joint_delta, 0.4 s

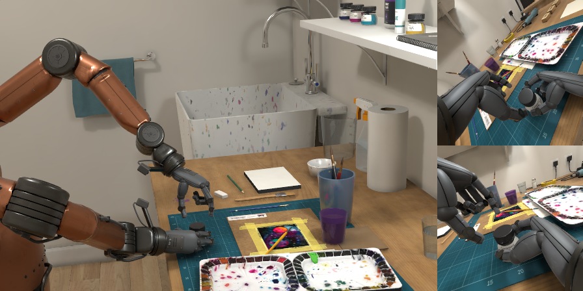R joints 48 72 41 113 -22 -45 17, 576 -100 25, 49 79 -37, 85 -53 1, 34, tips 13 14 104, 20 59 105, 6 62 105, -8 34 52. L joints -19 54 -1 92 26 -2 -36, 577 -88 80, 2 -23 -97, -90 42 -12, 36, tips 12 -6 104, 13 -73 105, 5 -36 62, -8 -34 55. Torso joints 18. Camera 435 -1484 656, 14 95 -28, 99 -16 -6

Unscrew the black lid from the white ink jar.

R500500500500500500500485t501513498i499495499m500492498r500500497 L371532341413463651497499t500500500i500500500m500500499r500500499
